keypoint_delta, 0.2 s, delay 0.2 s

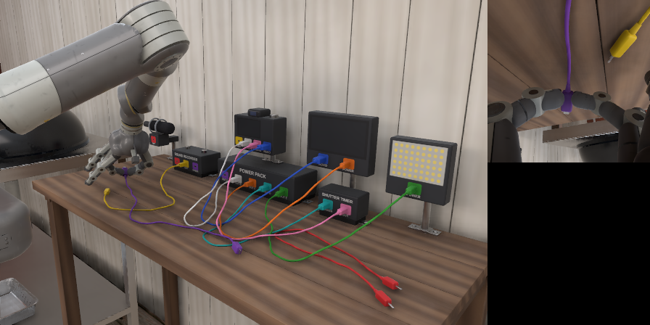R -368 351 1205, -28 87 40, -91 -10 -41, 8, tips 0 -18 159, 30 106 170, 0 13 159, -30 105 171. Base. Camera 392, 0 25 97, 100 0 0

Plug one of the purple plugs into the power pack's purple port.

R500499500492498497506500504t500513491i500497501m500482490r500498501 B500500500
